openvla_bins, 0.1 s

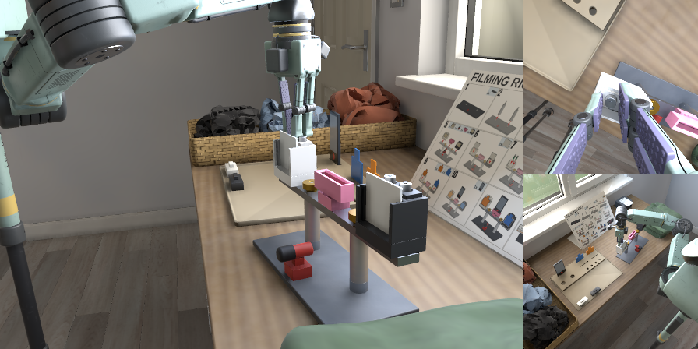R 58 -83 856, 5 95 29, 68 18 -71, 19. Base. Camera 376, -5 -96 -29

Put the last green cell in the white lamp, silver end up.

127 120 126 128 128 128 41 128 128 128
